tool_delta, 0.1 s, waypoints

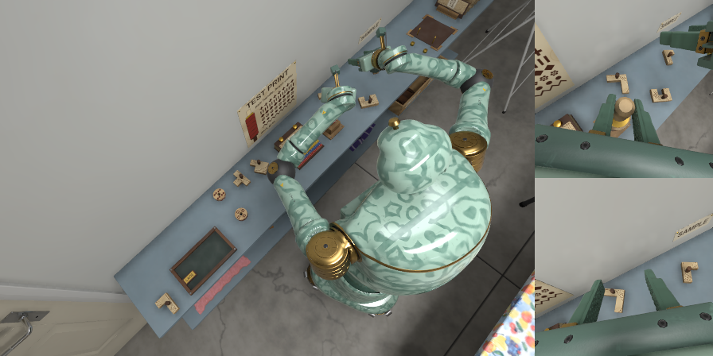R 263 923 866, -37 63 69, 88 0 47, 59. L 169 938 727, 7 71 70, 100 0 -10, 25. Base. Camera 1182, -8 92 39, 100 9 0

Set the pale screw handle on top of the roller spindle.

R500500500 L496500504501500500494 B500500500
